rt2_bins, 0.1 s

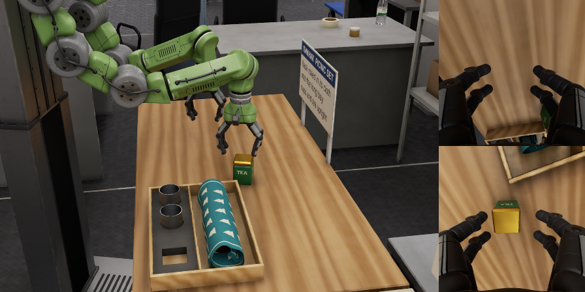R 532 -34 116, -1 -1 -100, -100 2 1, 72, tips 18 -44 146, 18 44 147, -18 44 146, -18 -44 147. L 394 176 125, 0 0 -100, 100 0 0, 63, tips 18 39 147, 18 -40 147, -18 -40 147, -18 40 147. Base. Camera 692 -1367 806, -15 88 -45, 99 15 -2

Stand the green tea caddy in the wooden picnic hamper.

0 129 129 128 128 128 128 108 128 128 128 128 128 128 128 128 128 128 128 128 128 128 128 128 128 128 128 128 128 128 128 128 128 128 128 128 128 128 128 128 128 128
